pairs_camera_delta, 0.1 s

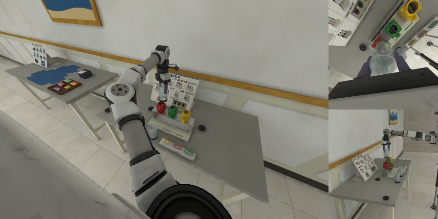R -8 -135 725, 1 73 68, 45 61 -65, 57. Base. Head 27 44. Camera 721, 0 -72 -69

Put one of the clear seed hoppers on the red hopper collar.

position x=-17 y=+4 z=+23 rotation rx=+0.5 ry=-3.6 rz=-2.7 grip=-9 | base forward=+0 left=+0 turn_left=+0.0
